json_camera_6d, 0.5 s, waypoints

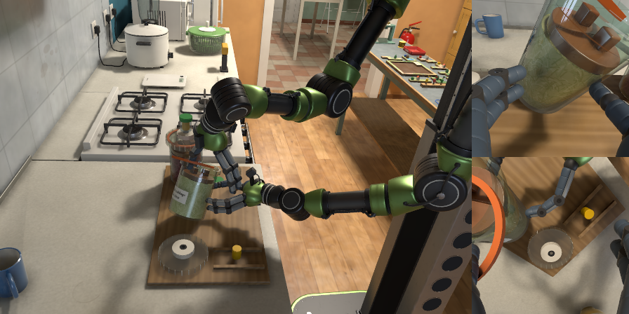R -57 50 996, 4 87 50, 77 29 -57, 126, tips 0 -85 140, 12 74 146, -12 73 146. L -64 111 1105, -99 9 4, -1 -50 87, 69, tips 0 51 144, 12 -34 148, -12 -36 148. Base. Camera 774, 6 -85 -53
{"right": {"position": [-0.057, 0.050, 0.996], "rotation": [0.636, -0.404, 0.658, 0.771, 0.292, -0.566], "gripper": 0.126, "thumb": [0.000, -0.085, 0.140], "index": [0.012, 0.074, 0.146], "middle": [-0.012, 0.073, 0.146]}, "left": {"position": [-0.064, 0.111, 1.105], "rotation": [-0.099, -0.863, -0.496, -0.011, -0.497, 0.868], "gripper": 0.069, "thumb": [0.000, 0.051, 0.144], "index": [0.012, -0.034, 0.148], "middle": [-0.012, -0.036, 0.148]}, "base": [0.000, 0.000, 0.000]}

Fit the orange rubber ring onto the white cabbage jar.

{"right": {"position": [-0.055, 0.054, 1.012], "rotation": [0.675, -0.414, 0.611, 0.735, 0.306, -0.606], "gripper": 0.126, "thumb": [0.000, -0.090, 0.137], "index": [0.012, 0.074, 0.146], "middle": [-0.012, 0.072, 0.146]}, "left": {"position": [-0.076, 0.110, 1.095], "rotation": [-0.095, -0.845, -0.526, -0.047, -0.524, 0.850], "gripper": 0.000, "thumb": [0.000, -0.001, 0.136], "index": [0.012, -0.011, 0.142], "middle": [-0.012, -0.011, 0.142]}, "base": [0.001, 0.000, 0.000]}
